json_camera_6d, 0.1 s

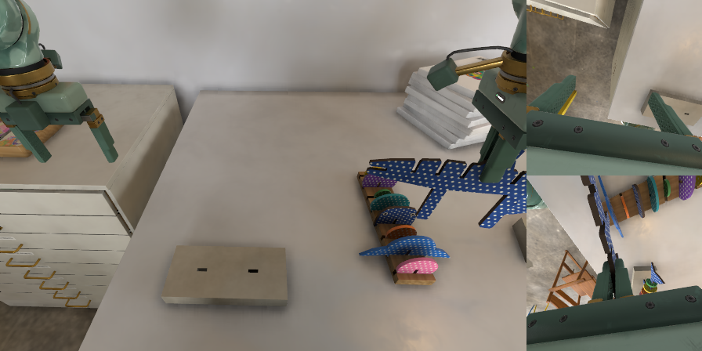R 309 -7 344, 17 76 63, 19 -65 73, 6. L -327 -37 441, 0 73 69, 100 0 0, 110. Base. Head 0 43. Camera 485, 0 -73 -69
{"right": {"position": [0.309, -0.007, 0.344], "rotation": [-0.965, 0.006, 0.261, 0.194, -0.652, 0.733], "gripper": 0.006}, "left": {"position": [-0.327, -0.037, 0.441], "rotation": [-0.002, -0.687, 0.727, 1.000, -0.001, 0.002], "gripper": 0.110}, "base": [0.000, 0.000, 0.000], "head": [-0.001, 0.758]}

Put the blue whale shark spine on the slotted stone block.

{"right": {"position": [0.251, 0.006, 0.350], "rotation": [-0.974, 0.018, 0.225, 0.159, -0.651, 0.742], "gripper": 0.000}, "left": {"position": [-0.327, -0.037, 0.441], "rotation": [-0.001, -0.687, 0.726, 1.000, 0.000, 0.001], "gripper": 0.110}, "base": [0.000, 0.000, 0.000], "head": [-0.002, 0.758]}
